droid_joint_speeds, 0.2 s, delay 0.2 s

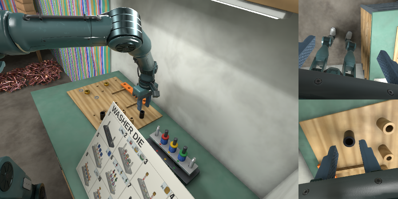R joints 53 104 -102 78 -66 46 -59, 173 -682 82, 0 0 -100, -38 93 0, 38. L joints 116 8 -92 75 114 -98 68, 457 -15 438, 0 0 -100, 0 -100 0, 110. Torso joints 486. Base. Camera -429 -430 637, 72 -33 -62, -33 -94 12

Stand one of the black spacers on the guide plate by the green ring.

[-0.06, -0.25, -0.23, -0.19, 0.23, -0.26, -0.12, 0.65, 0.00, 0.01, 0.00, 0.02, 0.00, 0.00, 0.01, 0.00, 0.000, 0.000, 0.000, 0.00]
